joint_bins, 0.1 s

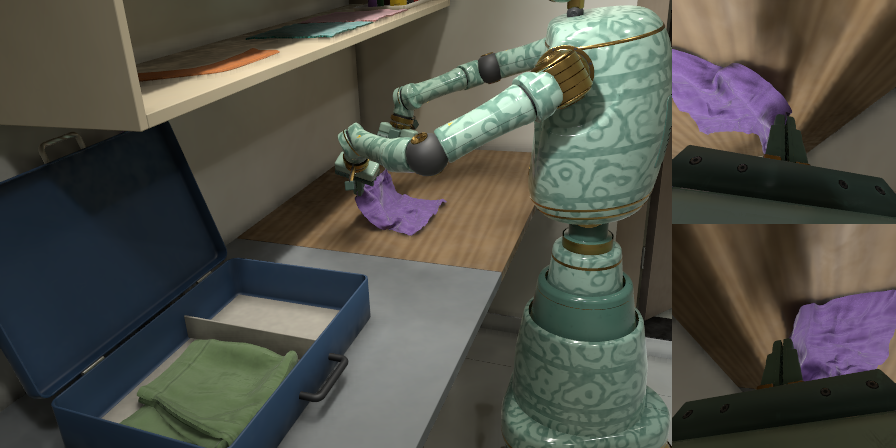R joints 78 28 -86 78 93 -72 -21, 590 -109 115, 25 25 -94, -97 0 -26, 1. L joints 67 32 -70 75 100 -67 -42, 595 119 117, 23 -50 -83, 96 1 26, 2. Torso joints 349. Base. Camera -104 1672 748, 41 -82 -39, -91 -41 -9

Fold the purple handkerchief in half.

127 133 126 141 122 128 137 0 124 134 127 140 120 133 134 0 128 128 128 128
